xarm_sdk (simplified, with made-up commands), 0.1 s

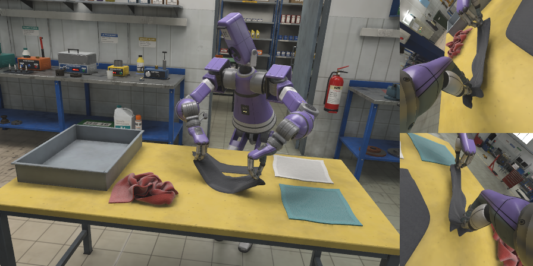R 635 53 889, 1 1 -100, 52 85 2, 0, tips 14 38 125, 21 47 124, 6 50 126, -13 47 122. L 653 320 888, 15 8 -99, -54 84 -2, 0, tips 14 -39 125, 20 -52 126, 2 -47 126, -12 -47 122. Base. Camera 1742 684 1453, -81 -47 -33, -52 85 5
right.set_servo_cartesian([634.9, 52.9, 888.8, 179.0, 0.3, 148.5])
right.set_gripper_position(0)
right.move_thumb(13.6, 37.7, 125.4)
right.move_index(20.8, 47.0, 124.4)
right.move_middle(5.9, 49.7, 126.0)
right.move_ring(-12.5, 46.7, 122.0)
left.set_servo_cartesian([653.0, 319.6, 887.8, -179.1, 9.7, -147.4])
left.set_gripper_position(0)
left.move_thumb(14.2, -39.2, 125.4)
left.move_index(20.4, -52.5, 126.2)
left.move_middle(2.2, -47.0, 125.7)
left.move_ring(-12.4, -47.0, 121.9)
base.move(0.0, 0.0, 0.0)

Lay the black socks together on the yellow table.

right.set_servo_cartesian([634.7, 52.8, 890.4, 179.1, 0.1, 148.5])
right.move_thumb(19.0, 70.4, 109.7)
right.move_index(19.0, 30.9, 116.2)
right.move_middle(4.9, 39.7, 120.8)
right.move_ring(-12.5, 46.6, 122.0)
left.set_servo_cartesian([652.6, 320.4, 888.6, -179.1, 9.7, -147.5])
left.set_gripper_position(3)
left.move_thumb(18.6, -71.9, 110.6)
left.move_index(19.2, -33.5, 117.6)
left.move_middle(4.8, -38.9, 121.0)
left.move_ring(-12.4, -47.4, 121.9)
base.move(-0.3, 0.1, 0.0)
